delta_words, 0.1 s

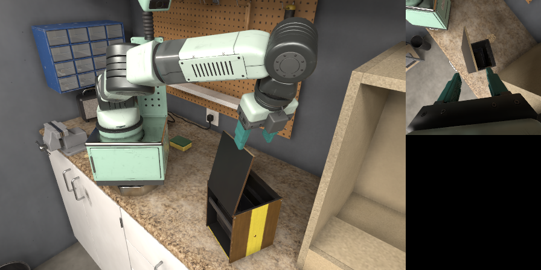R 114 285 499, -9 91 41, 94 -6 34, 58. Camera 697, 1 49 87, 100 -1 0

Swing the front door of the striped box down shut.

R down 1 near 1 tipleft 1
